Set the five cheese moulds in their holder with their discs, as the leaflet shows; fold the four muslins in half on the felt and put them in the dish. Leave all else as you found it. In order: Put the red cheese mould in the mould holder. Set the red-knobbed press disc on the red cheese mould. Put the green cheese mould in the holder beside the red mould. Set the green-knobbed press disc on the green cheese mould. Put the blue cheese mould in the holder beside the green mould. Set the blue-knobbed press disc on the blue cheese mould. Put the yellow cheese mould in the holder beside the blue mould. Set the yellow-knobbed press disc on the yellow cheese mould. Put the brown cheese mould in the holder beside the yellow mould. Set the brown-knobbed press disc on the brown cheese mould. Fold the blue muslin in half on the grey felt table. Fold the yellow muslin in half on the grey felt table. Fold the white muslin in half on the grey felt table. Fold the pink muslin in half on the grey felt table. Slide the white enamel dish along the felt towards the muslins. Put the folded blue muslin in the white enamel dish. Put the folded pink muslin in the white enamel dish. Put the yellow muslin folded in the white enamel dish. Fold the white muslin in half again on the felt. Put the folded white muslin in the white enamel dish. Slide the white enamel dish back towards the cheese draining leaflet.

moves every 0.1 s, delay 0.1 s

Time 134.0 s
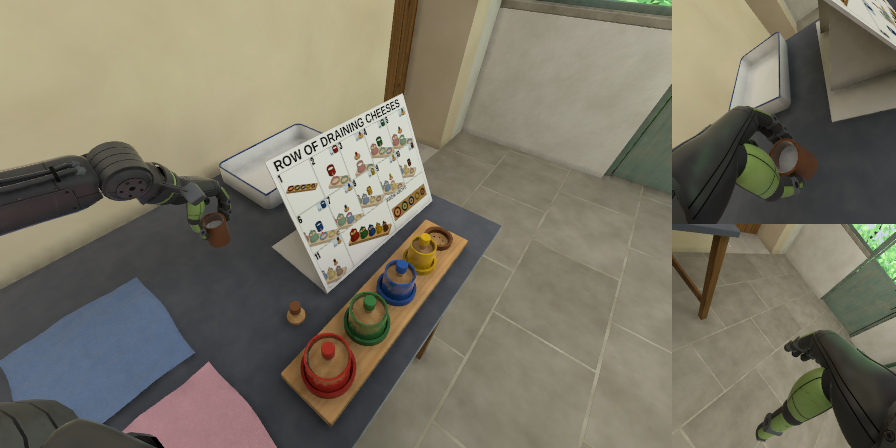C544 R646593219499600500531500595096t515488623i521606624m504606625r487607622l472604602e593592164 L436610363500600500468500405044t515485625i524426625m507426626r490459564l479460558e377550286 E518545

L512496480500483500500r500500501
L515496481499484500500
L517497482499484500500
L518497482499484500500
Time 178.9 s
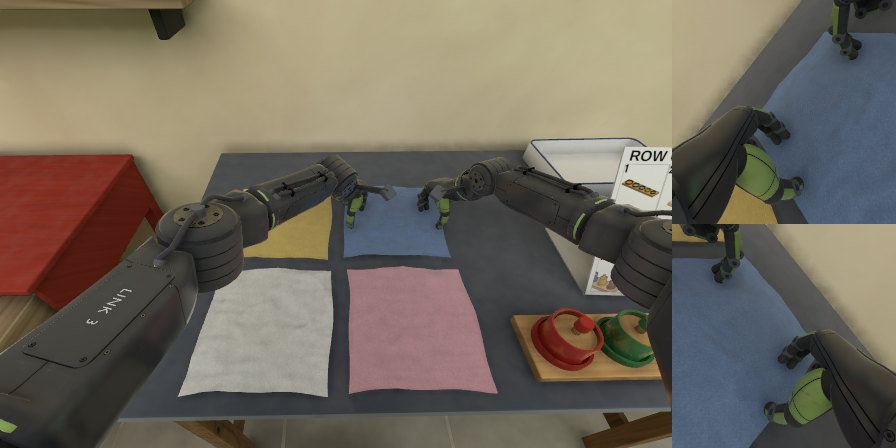C545 R562637394500600500465500594054t515512624i523581625m506581625r490540566l479539560e594568302 L511638394499600500467500406053t515487624i523419625m507419625r490460566l479461560e459570311 E500546

Rt500501500
hold
L499501498
Rm500501500 L499502498
hold
Rm501501501 Lt500501501m500500501
hold
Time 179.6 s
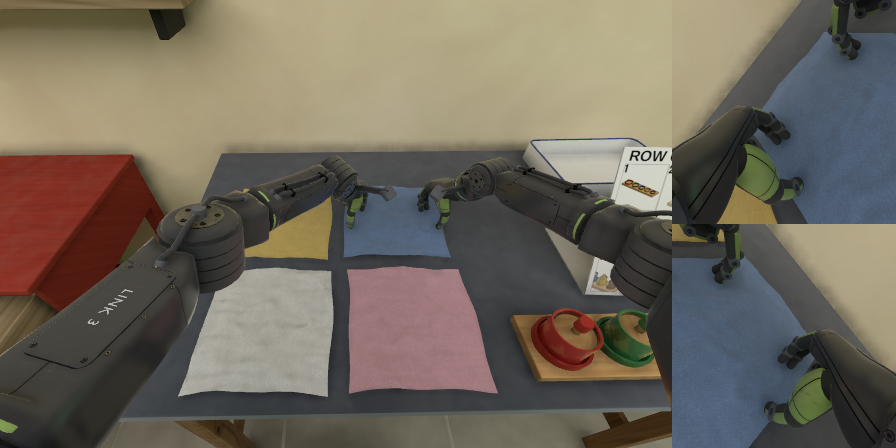C545 R562637394500600500465500594054t515512624i523581625m506581625r490540566l479539560e594568302 L511638394499600500467500406053t515487624i523419625m507419625r490460566l479461560e459570311 E500546

Li501499501
Rt500506500i500495500m500495500 L499503498t500496500i500505500m500505500
Rt500505500 Li500505500
Rt500505500i500495500m500495500 Li500505500m500505500
Rt500505500i500495500m500495500 Li500505500m500505500
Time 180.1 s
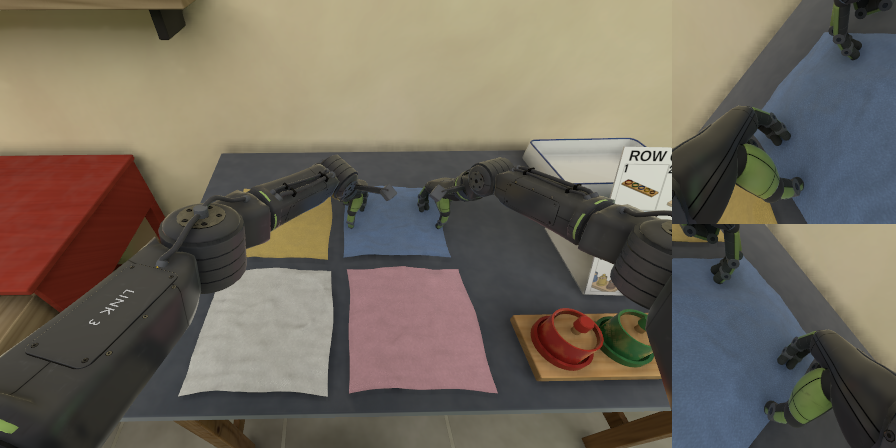C545 R562637394500600500465500594050t515513624i523578625m506580625r490540566l479539560e594568302 L511638394499600500467500406051t515487625i524422625m506421626r490460566l479461560e460570311 E500546

Ri500495500m500495500 Lt500495500i500505500m500505500
Ri500495500m500495500 Li500506500m500506500
Rt501500500i500495500m500494500 Lt500500499i500506500m500501500
Ri500495500 Li500505500
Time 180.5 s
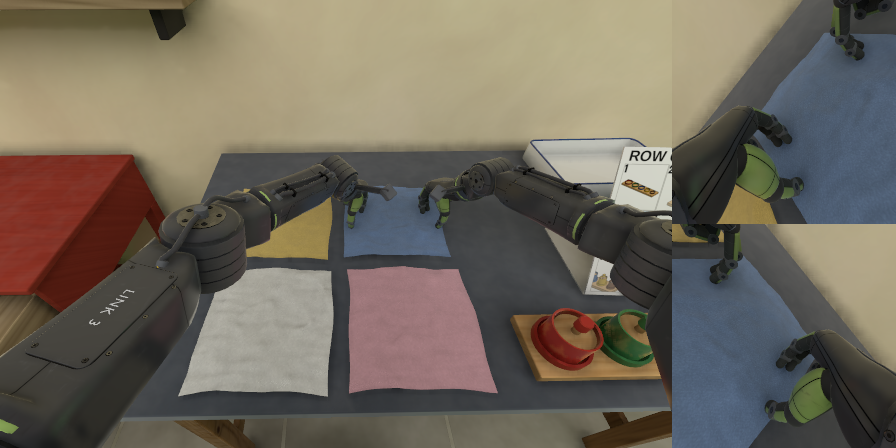C545 R562637394500600500465500594045t515514625i523572625m506577626r490540566l479539560e594568302 L511638394500600500467500406047t515487625i524428626m506422626r490460566l479461560e460570311 E500546

R499502498i500495500m500499500 Li500506500
Ri500495500 Li500506500
Rt500501500i500495500 L498503496499500500500i500504500
Ri500495500 Lt501493500i499504499m500504499r500500499l500500499
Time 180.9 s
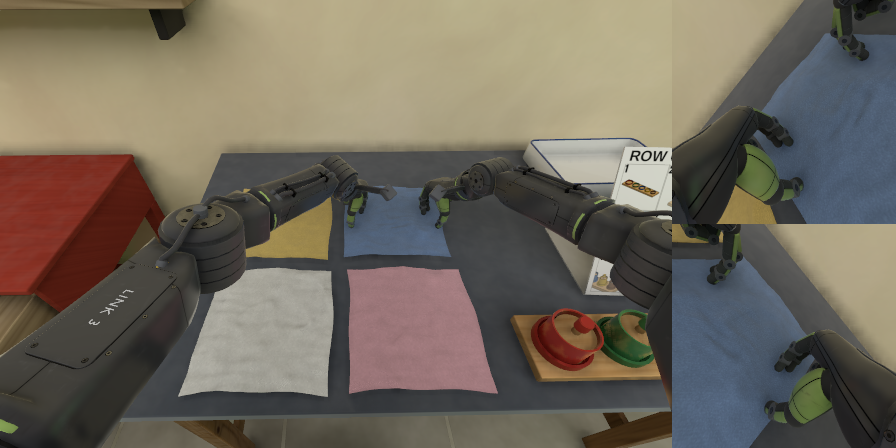C545 R562637394500600500465500594042t515513624i523566626m506576626r490540566l479539560e594568302 L511638395500600501467501406045t515487624i524432626m506423626r490460566l479461560e460570311 E500546

Ri500494500 Lt501487499i499507497m500507498r500500497l500500497
Ri500494500 Lt500495501i500504499m500505500r499500500l500500499
Ri500493500 Lt500496501i500501500m500504501r500500501l500500501
Rt501506500i500496499m500497500 Lt500502501m500503501
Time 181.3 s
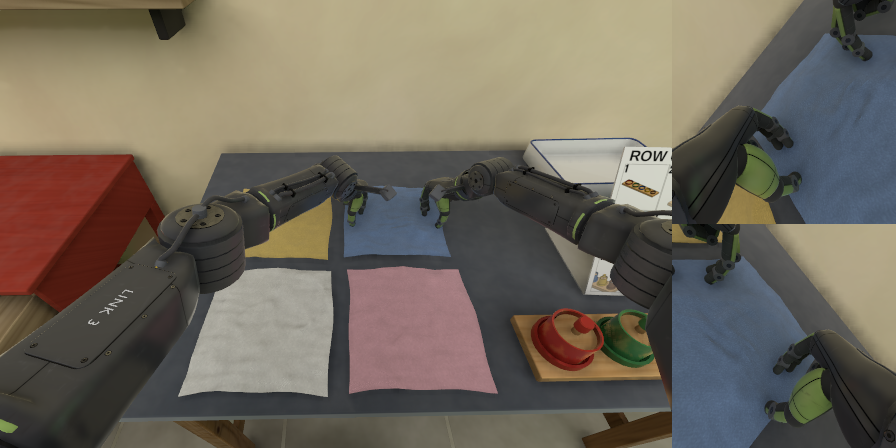C545 R562637394500600500465500594040t515514624i524561626m506576626r490540566l479539560e594568302 L511638394500600500467500406033t515480624i523436625m506428624r490460565l479461558e459570311 E500546

Rt501512499i499494498m500494499r500500498l500500498 Lm500505500
Rt501517498i498491497m500491498r500500497l501500497 Lm500506500
Rt501516497i498490497m500492498
Rt501512497i499490497m500493498r500500497l501501497 Lt500495499i500503499m500502499
